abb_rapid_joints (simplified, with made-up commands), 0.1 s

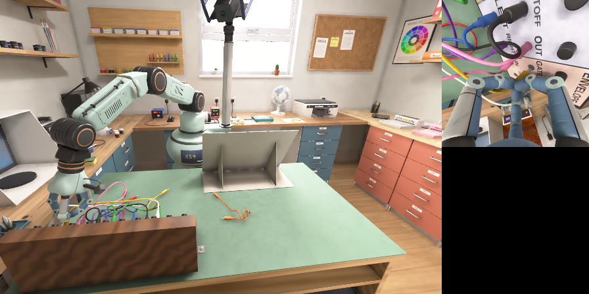R joints 27 59 52 -8 51 24, 629 -363 930, 13 -24 -96, 68 -69 27, 1, tips 0 -9 133, 6 3 130, -7 6 134. Torso joints 307. Base. Camera 1140 12 1339, -92 13 -38, 13 99 1
MoveAbsJ [26.6,58.9,52.0,-8.4,51.4,24.3], v10, fine, tool0;
g_MoveTo 1.2;
Set_thumb [0.0,-9.0,133.5];
Set_index [6.4,3.3,129.9];
Set_middle [-7.1,6.3,134.2];
Set_torso [307.4];
Set_base [0.0,0.0,0.0];

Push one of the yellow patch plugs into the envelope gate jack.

MoveAbsJ [26.6,59.5,50.9,-8.5,51.9,24.4], v50, fine, tool0;
g_MoveTo 0.0;
Set_thumb [0.0,-3.7,129.7];
Set_index [5.2,2.6,129.1];
Set_middle [-0.2,0.3,128.1];
Set_base [0.1,-0.1,0.0];
